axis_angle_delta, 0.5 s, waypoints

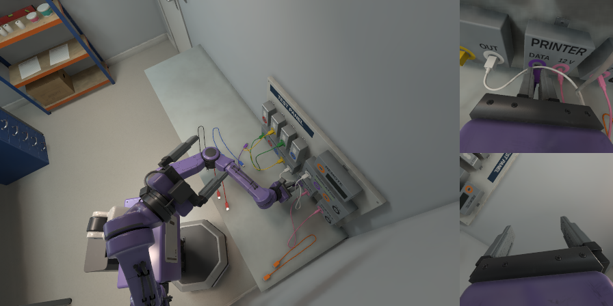R 406 62 784, 71 69 -16, -43 60 68, 94. L 718 177 104, 81 32 -49, 37 -93 0, 15. Base. Camera 482 -165 1235, -5 46 -89, 99 -12 -12

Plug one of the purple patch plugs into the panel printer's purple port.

right position: 0.0 0.0 0.0
left position: 1.0 0.4 0.0; rotation: 0.11 -0.93 -0.34 0.2; gripper: 0.0
base: 0.0 0.0 0.0
